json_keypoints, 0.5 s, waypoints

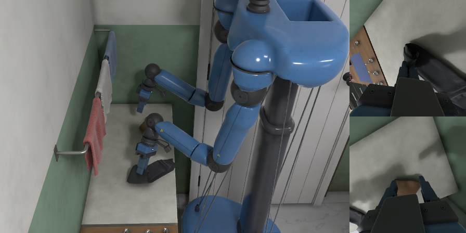R 452 -333 892, 26 -7 -96, -26 -97 0, 60. L 444 68 844, 27 42 -87, -47 -73 -50, 8. Base. Camera 364 1187 2014, -4 -79 -62, -100 4 2
{"right": {"points": [420.6, -324.3, 1007.1, 462.2, -294.6, 891.4, 441.4, -371.9, 891.7]}, "left": {"points": [411.6, 17.7, 948.1, 437.6, 57.6, 837.1, 450.9, 78.3, 851.2]}, "base": [0.0, 0.0, 0.000]}

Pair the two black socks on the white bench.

{"right": {"points": [420.6, -324.3, 1007.4, 462.2, -294.5, 891.7, 441.4, -371.9, 892.0]}, "left": {"points": [375.4, -9.7, 917.7, 425.0, 43.6, 821.4, 438.1, 58.0, 839.7]}, "base": [0.0, -0.1, 0.000]}
